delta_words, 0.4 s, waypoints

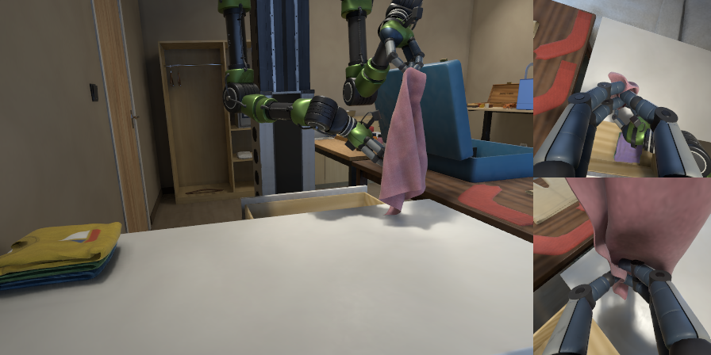R 332 192 898, 67 62 -41, -52 0 -85, 0, tips 0 -5 146, 12 3 148, -12 4 146. L 358 -42 882, 13 83 -54, -94 -8 -34, 0, tips 0 6 144, 12 -5 146, -12 -2 147. Base. Camera 1149, -1 24 97, 100 4 0

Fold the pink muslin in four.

R left 26 up 12 away 7 tipaway 0t500525484i500478487m500482490 L right 0t500478487i500518491m500519489 B500500500
